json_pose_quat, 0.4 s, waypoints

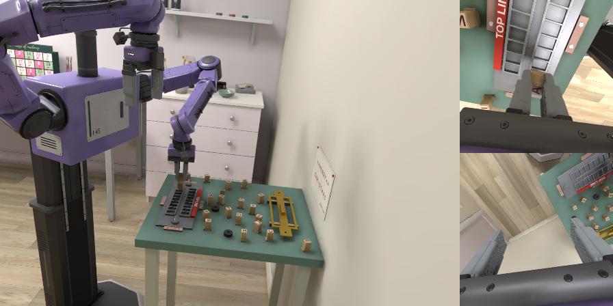R 391 -164 452, 0 0 -100, 0 100 0, 94. L 323 156 85, -3 8 -100, -90 -43 -1, 18. Base. Camera 906 -857 666, -34 86 -38, 91 40 10
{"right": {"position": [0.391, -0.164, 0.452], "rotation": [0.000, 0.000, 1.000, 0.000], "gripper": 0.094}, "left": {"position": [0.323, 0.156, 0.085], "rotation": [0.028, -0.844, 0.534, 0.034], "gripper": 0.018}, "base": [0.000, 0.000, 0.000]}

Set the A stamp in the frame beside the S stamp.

{"right": {"position": [0.392, -0.163, 0.452]}, "left": {"position": [0.318, 0.153, 0.082], "rotation": [0.025, -0.823, 0.566, 0.036], "gripper": 0.000}}
